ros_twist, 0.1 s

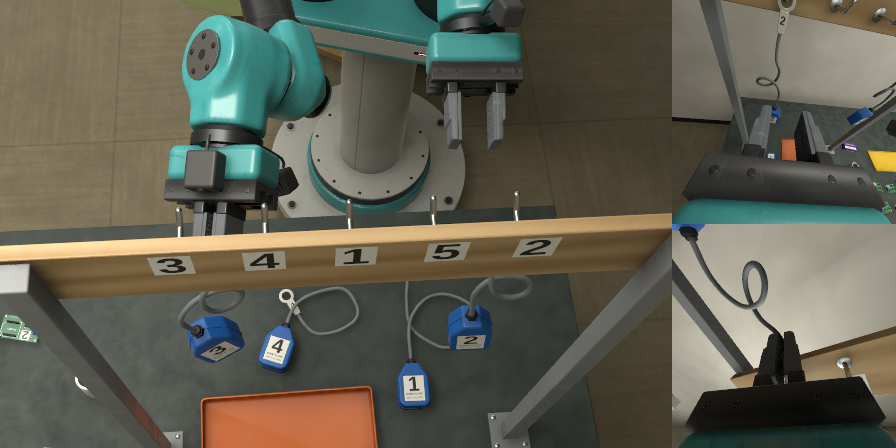R 879 -52 619, 95 13 -28, -3 95 32, 5. L 676 171 593, 95 20 -25, 20 -98 -2, 31. Camera 1169 108 1379, -42 -7 -91, -20 98 2

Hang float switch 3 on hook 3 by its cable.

right_twist: {linear: {x: 0.003, y: -0.007, z: -0.005}, angular: {x: -0.02, y: 0.02, z: -0.01}}
right_gripper: {position: 0.000}
left_twist: {linear: {x: 0.000, y: 0.000, z: 0.000}, angular: {x: 0.00, y: 0.00, z: 0.00}}
left_gripper: {position: 0.031}
